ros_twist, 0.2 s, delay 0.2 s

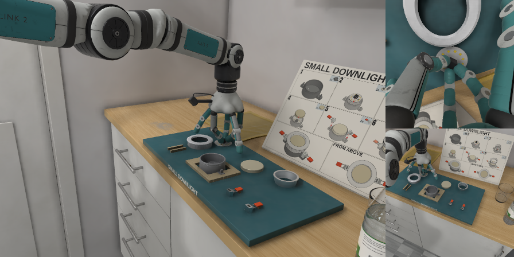R 743 318 37, 0 0 -100, 95 30 0, 9, tips 0 -12 147, 97 -31 141, 8 12 148, -7 9 146, -97 -31 141. Camera 305 -540 426, 34 87 -35, 93 -36 1

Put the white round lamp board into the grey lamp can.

twist: {linear: {x: -0.005, y: -0.002, z: 0.063}, angular: {x: 0.00, y: 0.00, z: 0.00}}
gripper: {position: 0.000}
thumb: {thumb_x: 0.000, thumb_y: 0.000, thumb_z: 0.000}
index: {index_x: 0.000, index_y: 0.000, index_z: 0.000}
middle: {middle_x: 0.000, middle_y: 0.000, middle_z: 0.000}
ring: {ring_x: 0.000, ring_y: 0.000, ring_z: 0.000}
little: {little_x: 0.000, little_y: 0.000, little_z: 0.000}
